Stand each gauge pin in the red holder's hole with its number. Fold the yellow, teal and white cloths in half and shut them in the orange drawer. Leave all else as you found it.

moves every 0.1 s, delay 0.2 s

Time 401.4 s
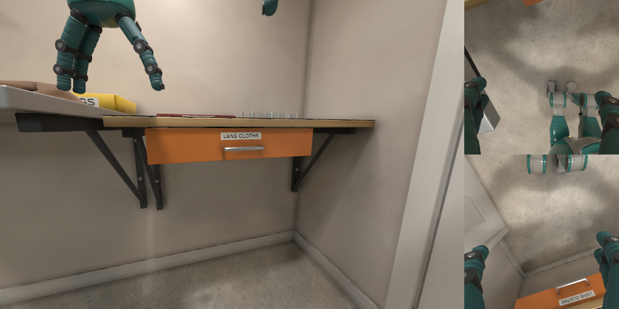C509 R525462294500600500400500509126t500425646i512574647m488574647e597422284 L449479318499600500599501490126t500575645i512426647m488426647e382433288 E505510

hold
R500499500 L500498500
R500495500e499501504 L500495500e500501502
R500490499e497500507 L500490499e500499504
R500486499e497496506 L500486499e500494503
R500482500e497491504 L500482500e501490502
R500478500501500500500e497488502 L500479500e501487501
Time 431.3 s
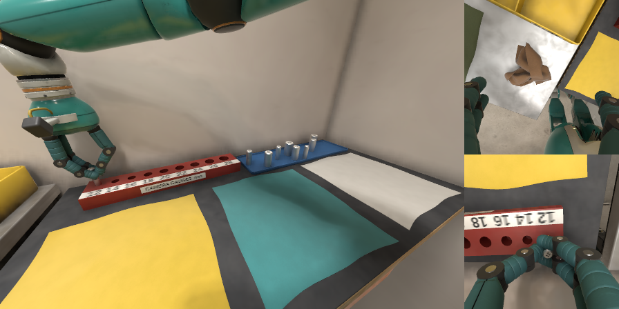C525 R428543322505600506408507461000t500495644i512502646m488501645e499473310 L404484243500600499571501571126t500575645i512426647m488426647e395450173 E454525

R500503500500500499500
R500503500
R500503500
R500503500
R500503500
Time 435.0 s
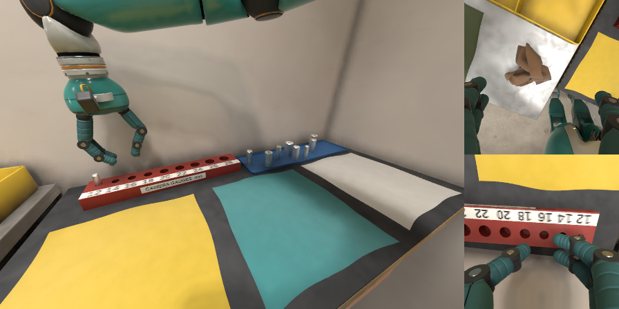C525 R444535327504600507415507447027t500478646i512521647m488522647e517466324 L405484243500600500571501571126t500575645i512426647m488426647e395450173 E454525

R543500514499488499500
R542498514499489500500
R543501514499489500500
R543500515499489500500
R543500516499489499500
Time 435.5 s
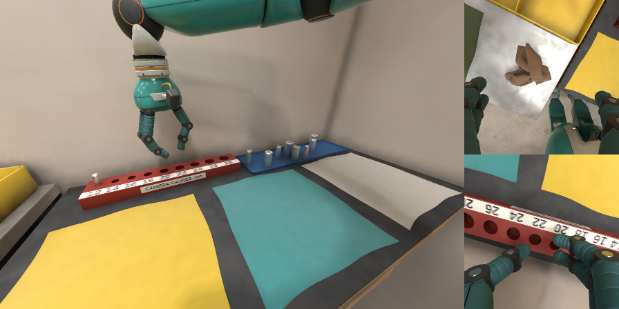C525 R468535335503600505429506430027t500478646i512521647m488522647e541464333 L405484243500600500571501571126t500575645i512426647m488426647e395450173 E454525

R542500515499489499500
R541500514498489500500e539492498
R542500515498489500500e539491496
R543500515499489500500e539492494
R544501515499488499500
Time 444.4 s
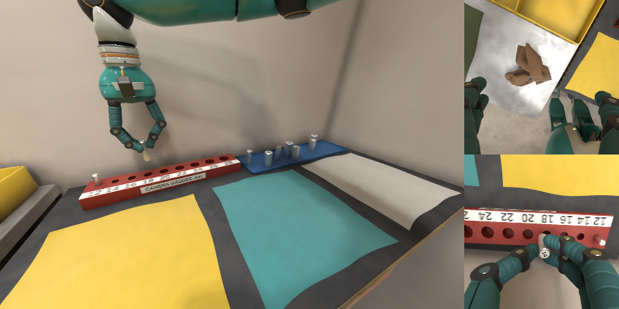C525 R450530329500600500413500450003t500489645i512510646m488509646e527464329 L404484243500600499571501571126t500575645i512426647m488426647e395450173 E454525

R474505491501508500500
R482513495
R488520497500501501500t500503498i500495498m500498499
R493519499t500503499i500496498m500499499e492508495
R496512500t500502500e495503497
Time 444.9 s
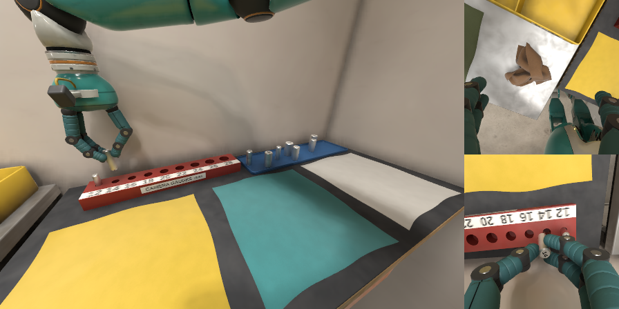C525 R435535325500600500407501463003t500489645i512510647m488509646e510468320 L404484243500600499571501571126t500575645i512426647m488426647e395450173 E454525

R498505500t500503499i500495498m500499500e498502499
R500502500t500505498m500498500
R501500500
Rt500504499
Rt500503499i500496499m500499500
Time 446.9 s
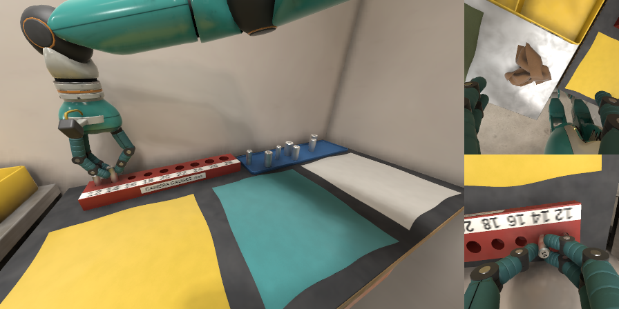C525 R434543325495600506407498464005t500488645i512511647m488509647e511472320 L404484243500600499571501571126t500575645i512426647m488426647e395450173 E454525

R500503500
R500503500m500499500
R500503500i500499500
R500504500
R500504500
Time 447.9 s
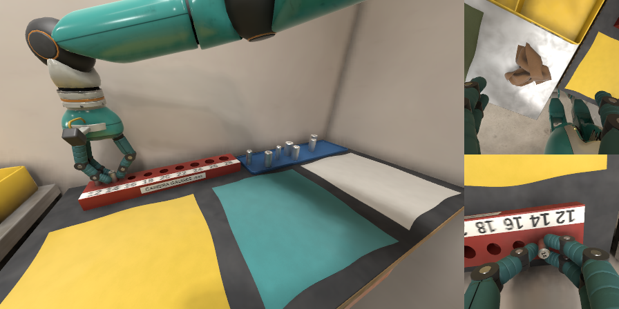C525 R434546325495600506407498464006t500488646i512511647m488510647e511474320 L404484243500600499571501571126t500575645i512426647m488426647e395450173 E454525

R500500500t500500499i500500501
Rt500499500i500502500m500502500
Rt500497500i500503500m500503500
Rt500496500i500504499m500504500
hold
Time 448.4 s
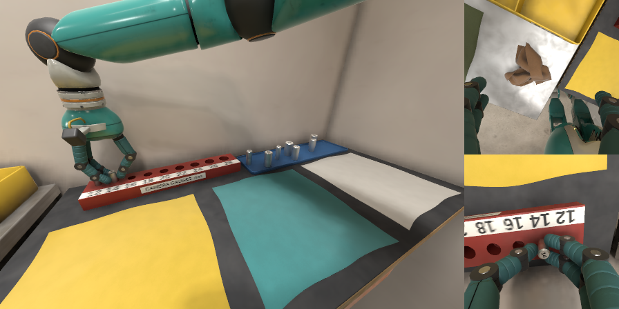C525 R434546325495600506407498464007t500487646i512511647m488510647e511474320 L404484243500600499571501571126t500575645i512426647m488426647e395450173 E454525

Ri500503500m500503500
R500499500i500504501m500504500
R500494500t500494500i500510501m500511500
R500486500i500511500m500511500
R504478502i500506500m500506500
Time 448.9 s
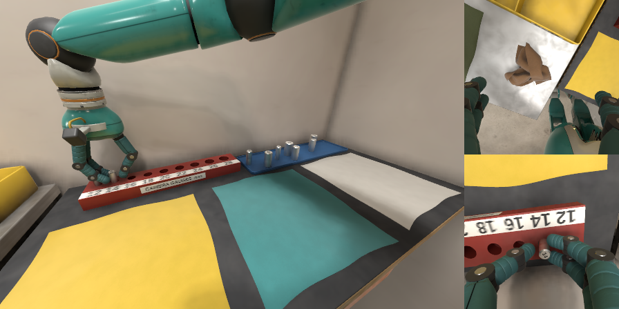C525 R434546325495600506407498464015t500483646i512515647m488515647e511474320 L404484243500600499571501571126t500575645i512426647m488426647e395450173 E454525

R509472504i500501500m500501500
R521477508i500498500m500498500e521482514
R534489513
R542497517499499499500
R543498518
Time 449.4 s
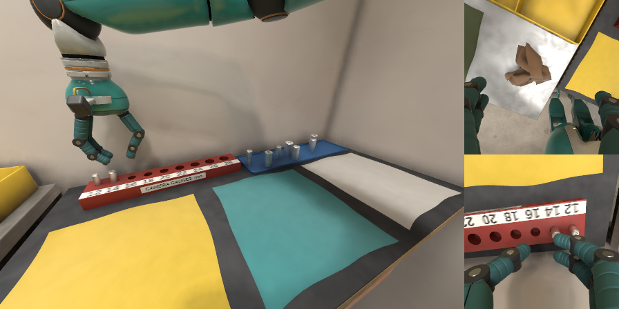C525 R441535327495600506407498464027t500478646i512522647m488522647e517467324 L404484243500600499571501571126t500575645i512426647m488426647e395450173 E454525

R543500517499499499500
R542501516
R543501517499500499500e539494508
R543500517498500498500e539492506
R543500517
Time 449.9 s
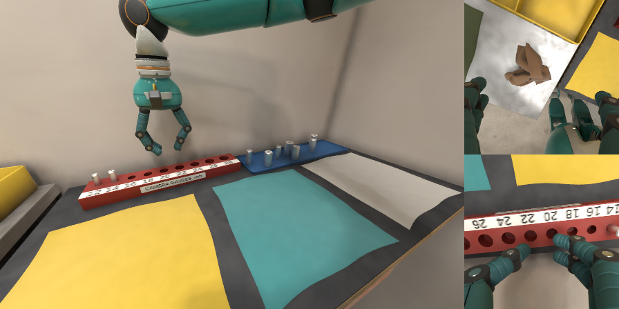C525 R465534336496600505407498462027t500478646i512521647m488521647e540464333 L404484243500600500571501571126t500575645i512426647m488426647e395450173 E454525

R543501517
R542498518499499499500
R543500517
R543501517
R543500517499500499500
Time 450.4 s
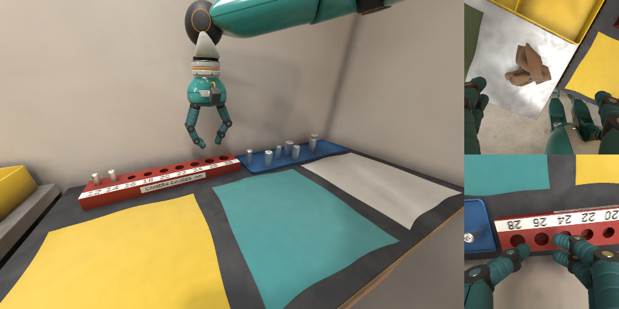C525 R489534346497600503408499462027t500478646i512521647m488521647e562461334 L405484243500600500571501571126t500575645i512426647m488426647e395450173 E454525

R542500517
R542500517499499499500
R543500517e528490490
R543499517499500499500
R542500517499500499500
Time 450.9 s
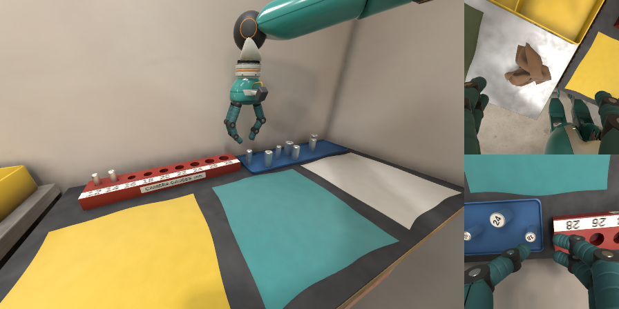C525 R513534355499600502408499461027t500478646i512521647m488521647e581458331 L404484243500600500571501571126t500575645i512426647m488426647e395450173 E454525

R542503517
R536506514
R528511512
R520512509
R512509505
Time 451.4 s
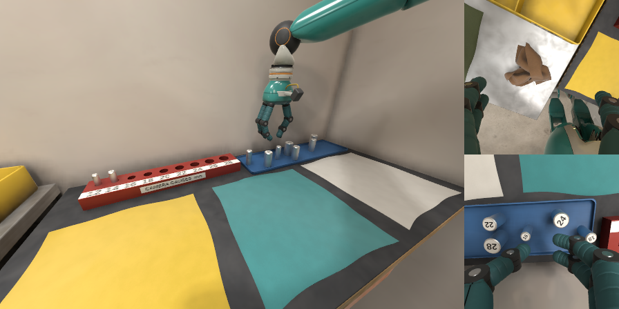C525 R534536364499600501408500461027t500478646i512521647m488521647e594455324 L404484243500600500571501571126t500575645i512426647m488426647e395450173 E454525

R506505502
R502502501
hold
hold
R500502500t500502500i500498500m500498500
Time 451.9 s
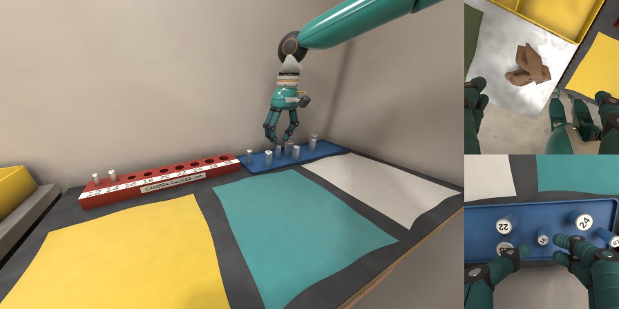C525 R539539366500600501408500461027t500478646i512521647m488521647e597455323 L404484243500600499571501571126t500575645i512426647m488426647e395450173 E454525

R500505500499499500500t500503499
R500507499t500506498i500496499m500496499
R500509499t500502500i500499500m500499500
R500510499t500504499i500497499m500497499
R500511500t500499500i500499500m500499500
R500510500t500503499i500496499m500497499
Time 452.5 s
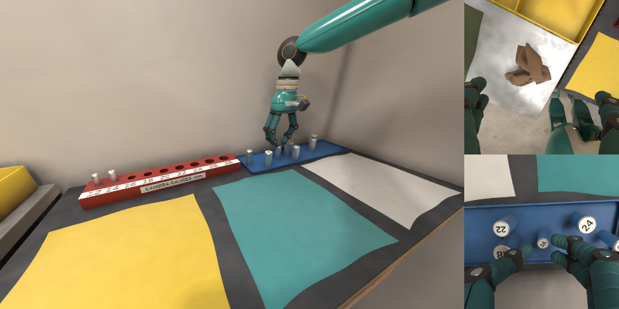C525 R540542365500600500408500460020t500482645i512519646m488518646e596456324 L404484243500600499571501571126t500575645i512426647m488426647e395450173 E454525

R500508500t500500501i500500501m500500501
R500505500t500503499i500498499m500498499
R500504500t500498501i500501501m500501501
hold
hold
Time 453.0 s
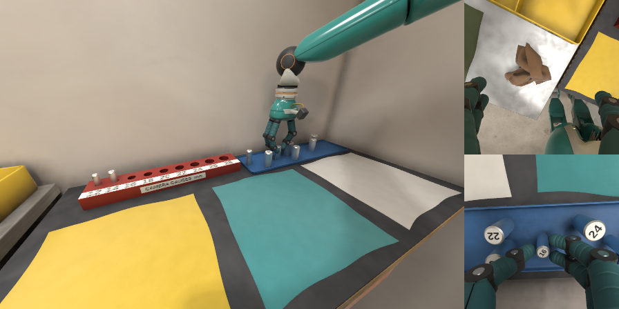C525 R539547365500600500408500460017t500483645i512517646m488517646e595458325 L404484243500600499571501571126t500575645i512426647m488426647e395450173 E454525

hold
Rt500503500i500495500m500496500
Rt500504500i500494500m500495500
Rt500505500m500495500
Rt500502500i500499500m500499500
Rt500503499i500497499m500497499
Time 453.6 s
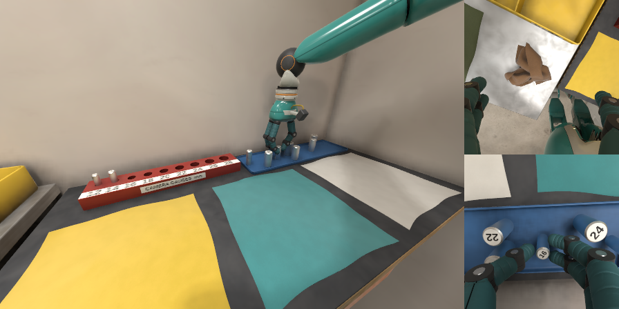C525 R539548365500600500408500460014t500484645i512514647m488515647e595458325 L404484243500600499571501571126t500575645i512426647m488426647e395450173 E454525

Rt500506498i500494498m500495498
Rt500505498i500495498
Rm500497499
Rt500504498i500496498m500497499
Rt500505498i500495498m500496499
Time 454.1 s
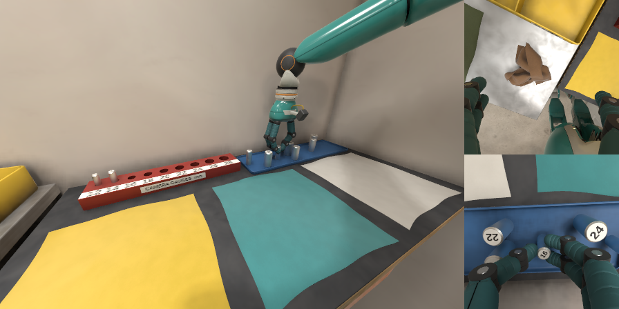C525 R539548365500600500408500460007t500487645i512511647m488511646e595458325 L404484243500600499571501571126t500575645i512426647m488426647e395450173 E454525

hold
Rt500506498
hold
R500498500
R500492500
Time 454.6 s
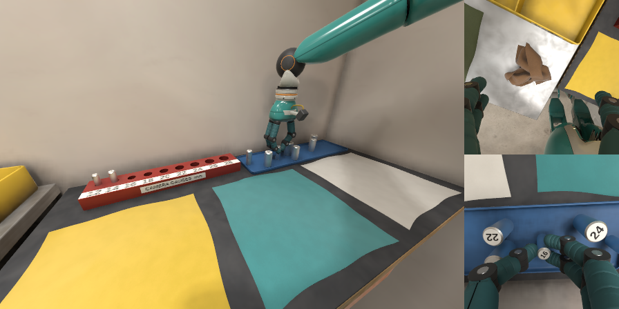C525 R539548365500600500408500460007t500487645i512511646m488511646e595458325 L404484243500600499571501571126t500575645i512426647m488426647e395450173 E454525

R500484500
R500475500
R499468499i500494498m500495498
R490467496t500507497i500493498m500494498
R480470492t500508496m500493497
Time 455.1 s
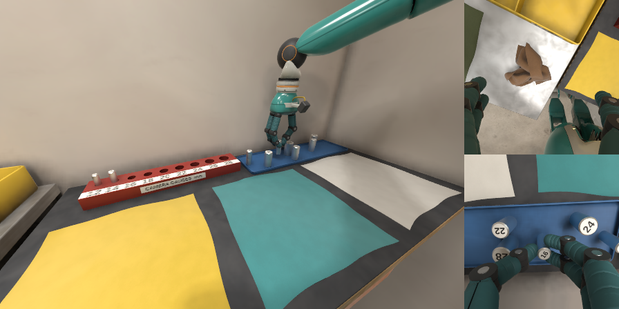C525 R540543365500600500408500460006t500488645i512511646m488511646e596456324 L404484243500600499571501571126t500575645i512426647m488426647e395450173 E454525

R470482488t500509496i500493497
R463494486500501499500i500493497m500493497e478501511
R459500485
R458500484
R459502484
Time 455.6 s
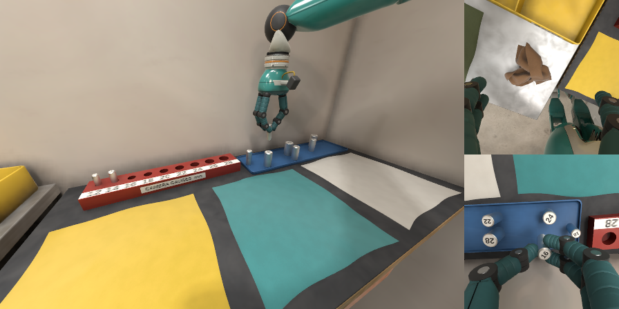C525 R527529361500600500408500461005t500488644i512510646m488511646e592454326 L404484243500600499571501571126t500575645i512426647m488426647e395450173 E454525

R459500484500501501500
R459500484
R459500484
R460500484e465503506
R460500484e464502505
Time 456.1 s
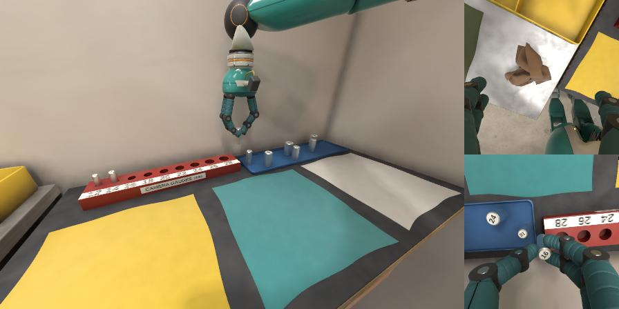C525 R504529352500600500408500462005t500488644i512510646m488511646e576458332 L404484243500600499571501571126t500575645i512426647m488426647e395450173 E454525

R459500484
R459501484500501500500
R459498485
R460500484
R460501484
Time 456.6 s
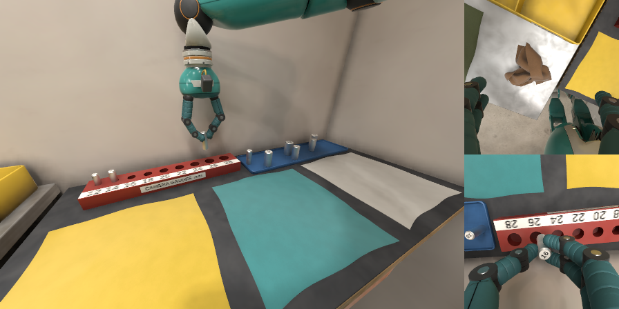C525 R481529343500600500407500462005t500488644i512510646m488511646e555460335 L404484243500600499571501571126t500575645i512426647m488426647e395450173 E454525

R459500484e460502492
R459500484501501501500e460501489
R460500484e461503487
R460502485e461505485
R463507486e462507484
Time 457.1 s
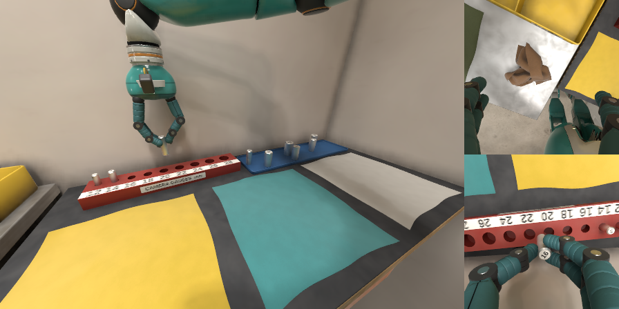C525 R461529335500600500407500463005t500488644i512510646m488511646e533462331 L404484243500600499571501571126t500575645i512426647m488426647e395450173 E454525

R473514490
R484519495
R493518498
R497512499
R499506500
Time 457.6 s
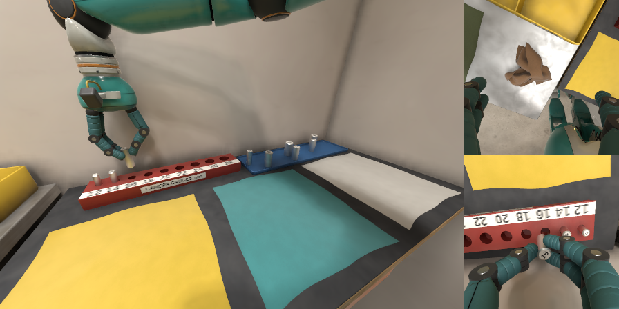C525 R442535328500600500407500463005t500488644i512510646m488511646e517467324 L405484243500600499571501571126t500575645i512426647m488426647e395450173 E454525

hold
hold
R500500500
R501501500500500501500
R502503500500500503500
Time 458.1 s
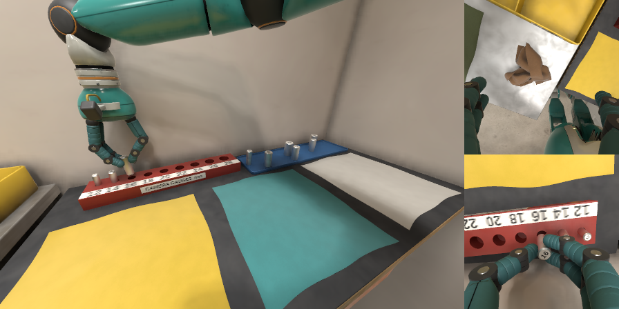C525 R441539328500600500407500463005t500488644i512510646m488511646e516469323 L404484243500600499571501571126t500575645i512426647m488426647e395450173 E454525

R502503500499500504500
R501503500499500503500
R500504500
R501504500
R500504500
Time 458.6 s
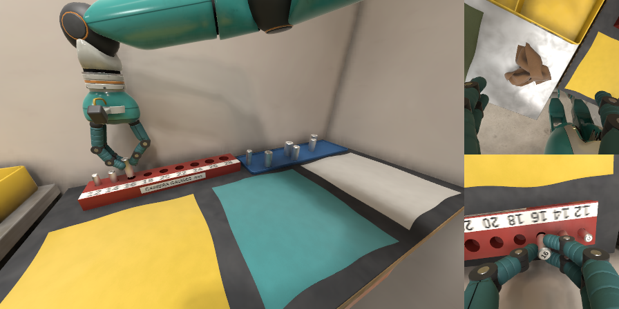C525 R441540328495600500407495463005t500488644i512510646m488511646e519470325 L404484243500600499571501571126t500575645i512426647m488426647e395450173 E454525

R500503500
R500503500
R500504500
R500504500
R500503500
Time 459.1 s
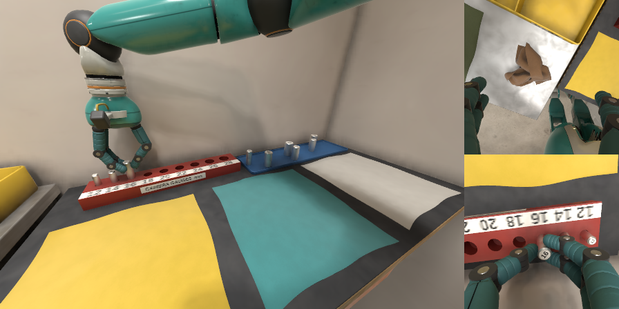C525 R442542328495600500407495463005t500488644i512510646m488511646e519471325 L404484243500600499571501571126t500575645i512426647m488426647e395450173 E454525

R500503500
R500504500
R500504500
R500503500t500508497m500492497
R500503500
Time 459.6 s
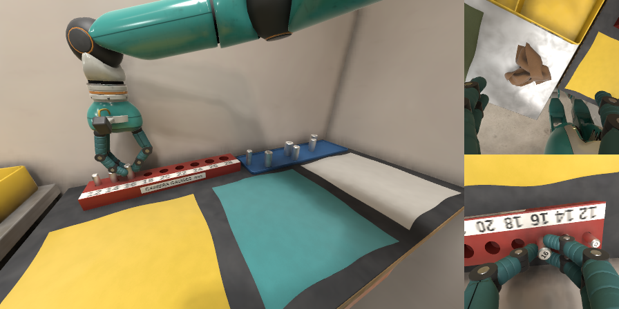C525 R442544328495600500407495463005t500488644i512510646m488511646e519473325 L404484243500600499571501571126t500575645i512426647m488426647e395450173 E454525

R500503500
R500502500
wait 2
R500500500t500506498i500495499m500494498
Rt500502499i500498499m500498499
Rt500499500i500501500m500501500
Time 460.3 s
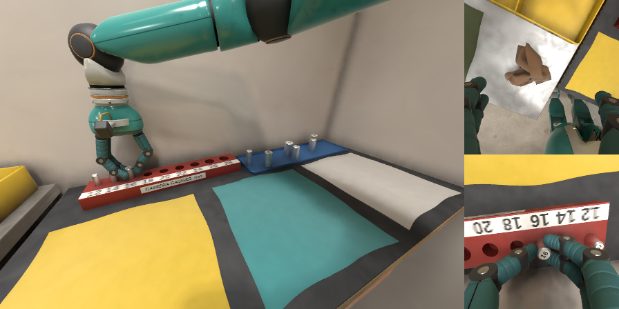C525 R442546328495600500407495463005t500488645i512510646m488510646e518474325 L404484243500600499571501571126t500575645i512426647m488426647e395450173 E454525

Rt500498500i500502500m500502500
Rt500498500i500503500m500502500
Rm500502500
hold
hold
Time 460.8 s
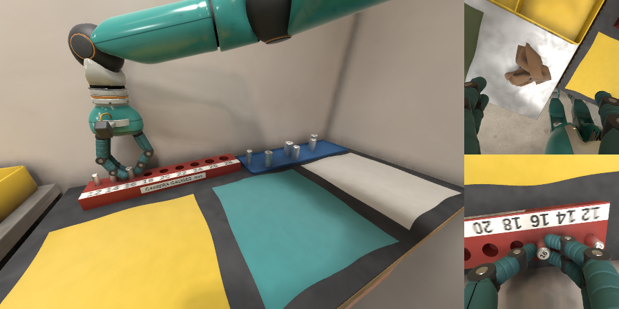C525 R442546328495600500407495463010t500485645i512512646m488512646e518474325 L404484243500600499571501571126t500575645i512426647m488426647e395450173 E454525

Rt500501500
hold
hold
R500493500t500493500i500509500m500507500
R501484500i500511499
R505475501t500493500i500508500m500507500
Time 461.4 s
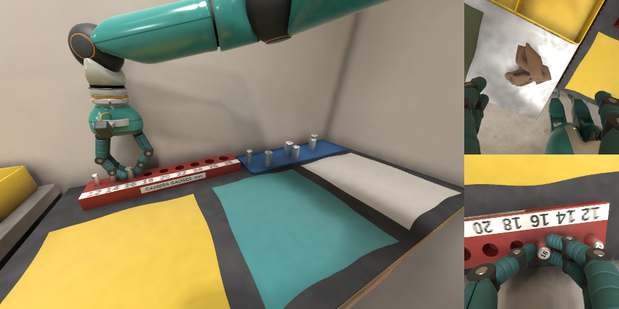C525 R442546328495600500407495463011t500486645i512513646m488514646e518474325 L404484243500600499571501571126t500575645i512426647m488426647e395450173 E454525

R511473504e513482507
R523480510e523484511
R535491514500499499500e533490514
R541497516i500499500
R542500516500499499500
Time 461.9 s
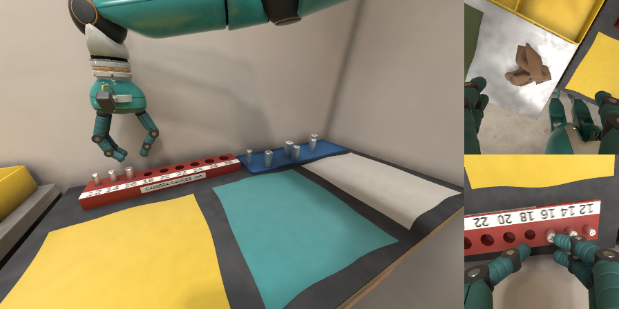C525 R447535330495600500407495463027t500478645i512522646m488521646e525466328 L404484243500600499571501571126t500575645i512426647m488426647e395450173 E454525

R541500517500498498500
R540500517
R541501516499499499500
R541500516500499499500e536493503
R541500516500499498500e534492501
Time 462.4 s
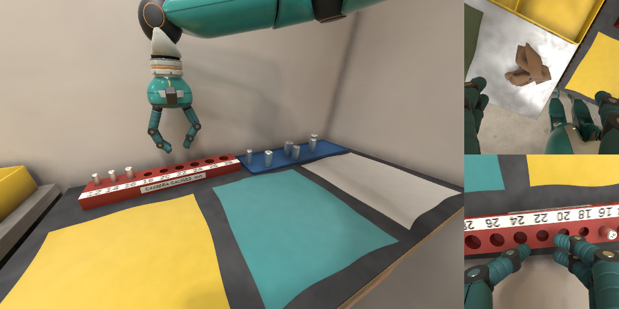C525 R470534339496600500408497461027t500478645i512522646m488521646e546464334 L404484243500600500571501571126t500575645i512426647m488426647e395450173 E454525

R540500516e534494499
R541501517500499499500e534495498
R541500517500498499500e533494496
R541502516499498498500
R539502516
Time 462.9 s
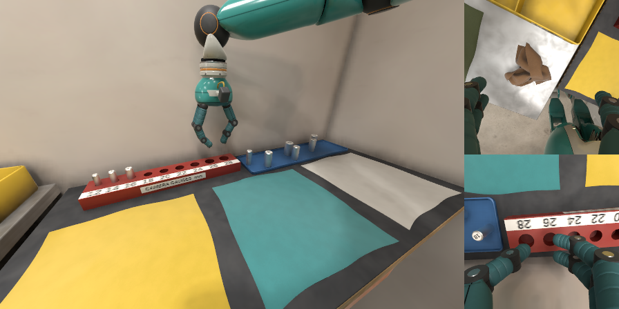C525 R493534348498600501409498459027t500478645i512521646m488521646e566461334 L404484243500600500571501571126t500575645i512426647m488426647e395450173 E454525

R533509513
R525512510
R516511507
R509508505
R504504502
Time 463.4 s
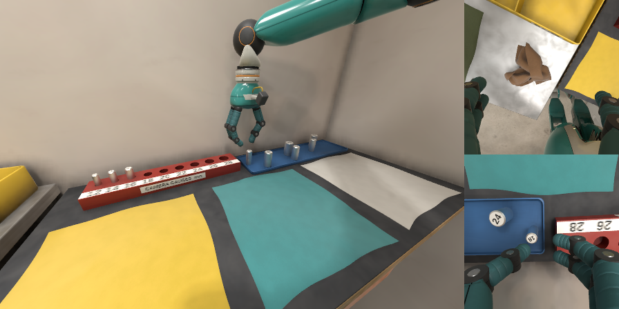C525 R512537356499600500410499457027t500478645i512521646m488521646e580459331 L404484243500600499571501571126t500575645i512426647m488426647e395450173 E454525

hold
R500500500
hold
Rt500502500i500497500m500497500
R500502500i500498500m500498500
R500504500i500498500m500498500
R500507500t500503500i500498500m500498500
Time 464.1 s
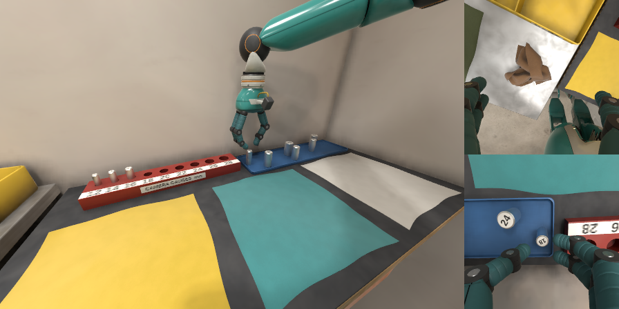C525 R515540357500600500410500457026t500478645i512521646m488521646e582460331 L404484243500600499571501571126t500575645i512426647m488426647e395450173 E454525

R500509500t500501500i500499500m500499500
R501510501t500503499i500498499m500497499
R501511501t500499500i500500501m500500501
R500510500t500499501
R500508500i500501501m500501501
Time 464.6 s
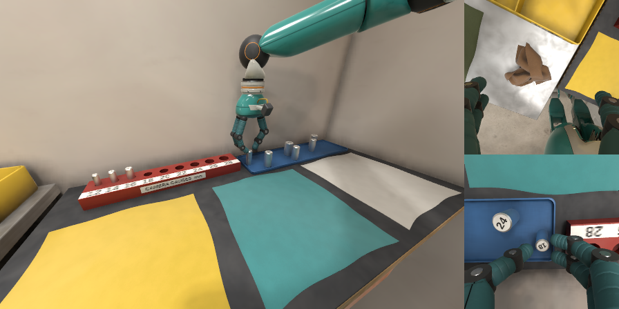C525 R515544357500600500410500457020t500481645i512518646m488518646e581462331 L404484243500600499571501571126t500575645i512426647m488426647e395450173 E454525

R500505500
R500503500
R500502500
hold
hold
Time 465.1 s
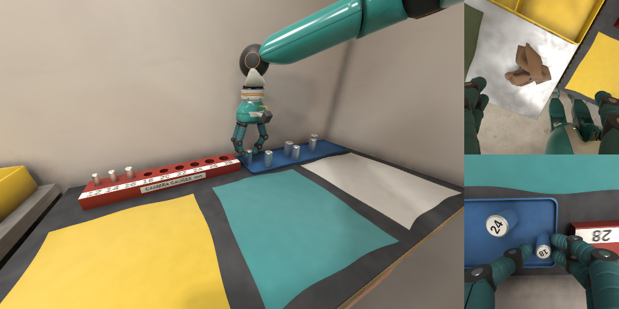C525 R515547357500600500409499457022t500480646i512519647m488519647e581463331 L404484243500600499571501571126t500575645i512426647m488426647e395450173 E454525

hold
Rt500506500i500494500m500494500
hold
Rt500506500i500494500m500494500
Rt500504499i500497499m500497499
Rt500507497i500494498m500495498
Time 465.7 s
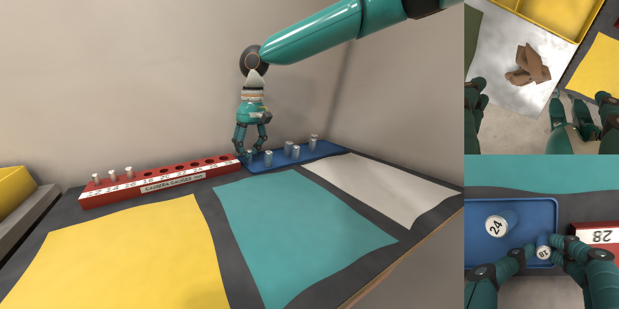C525 R515548357500600500409500457013t500485646i512515647m488514647e581463331 L404484243500600499571501571126t500575645i512426647m488426647e395450173 E454525

hold
Ri500494498
Rt500506498m500496499
Ri500493498m500495499
Ri500493497m500495498
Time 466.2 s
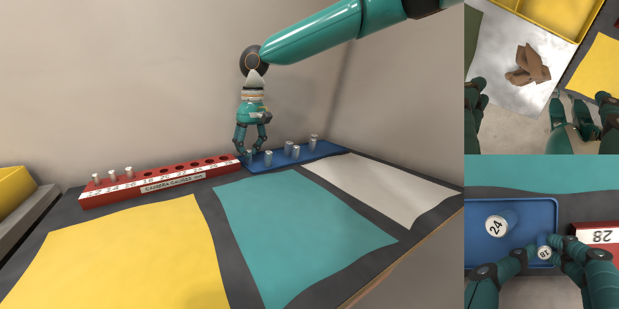C525 R515548357500600500409500457009t500487645i512514647m488512646e581463331 L404484243500600499571501571126t500575645i512426647m488426647e395450173 E454525

hold
R500496500t500505498i500495498m500497499
R500489500m500498499
R500480500
R499472499
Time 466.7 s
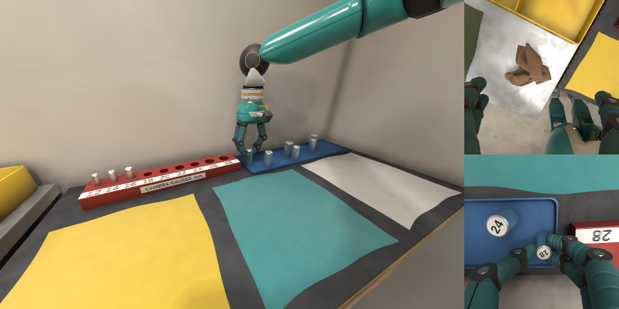C525 R515547357500600500409500457009t500487645i512513647m488511646e581463331 L404484243500600499571501571126t500575645i512426647m488426647e395450173 E454525

R496468498e501486498
R489467496t500507498i500494498m500496499e496486499
R479474491t500508497i500493497
R469487488
R463498485500501500500t500506497i500494498
